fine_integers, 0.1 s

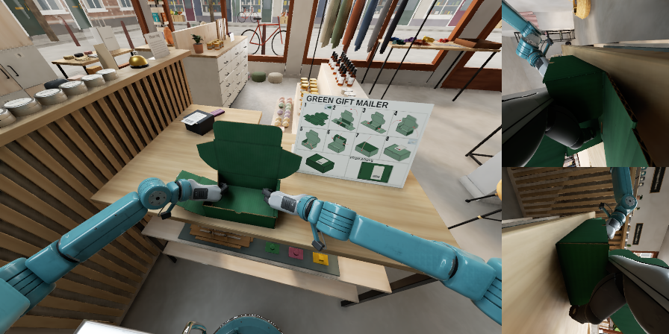R 504 -35 852, 72 5 -69, 7 99 14, 42, tips 15 18 124, 21 75 125, 4 76 126. L 521 175 846, 80 -9 -60, 10 99 -1, 0, tips 16 -37 123, 17 -51 125, 5 -49 124. Base. Head 8 45. Camera 163 11 1327, 70 10 -71, 14 -99 0
50405,-3530,85193,1536,23307,1303,4221,1503,1829,12430,2082,7515,12521,370,7584,12556,52138,17522,84584,1091,22062,-629,0,1553,-3746,12303,1706,-5057,12450,459,-4949,12442,0,0,0,1391,7838

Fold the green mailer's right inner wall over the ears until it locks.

50290,-3531,85776,1460,23450,1369,4203,1513,1759,12416,2085,7558,12521,366,7518,12560,52272,17507,84224,1120,22013,-640,0,1972,-5186,11797,1987,-3629,11821,470,-4903,12461,-2,-7,-3,1388,7840
